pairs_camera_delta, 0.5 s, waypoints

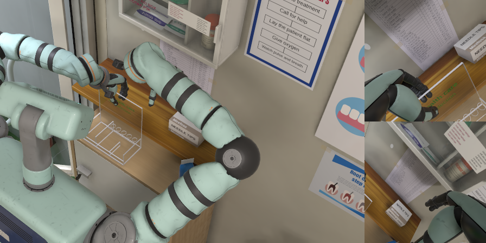R -47 -75 1377, -7 65 76, 59 -58 56, 81, tips 13 -10 103, 18 89 104, 3 90 105. L -189 -66 1640, 4 71 70, -56 60 -57, 17, tips 13 -25 104, 18 -54 105, 4 -55 105. Camera 1384, 7 -65 -76

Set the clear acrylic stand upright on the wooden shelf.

R: position x=+0 y=+0 z=+0 rotation rx=+0.1 ry=+0.0 rz=+0.0 | L: position x=+0 y=+0 z=+0 grip=-13 thumb thumb_x=+0 thumb_y=-7 thumb_z=+0 index index_x=+0 index_y=+5 index_z=+0 middle middle_x=+0 middle_y=+9 middle_z=+0
